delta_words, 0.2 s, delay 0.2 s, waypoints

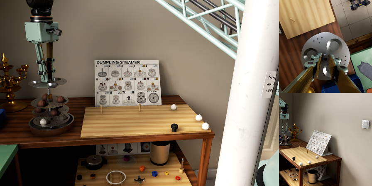R -419 282 1031, 0 100 0, -34 0 -94, 23. Camera 546, 1 32 95, 100 -3 0

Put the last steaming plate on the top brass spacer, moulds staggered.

R down 19 near 1 ccw 1 close 8
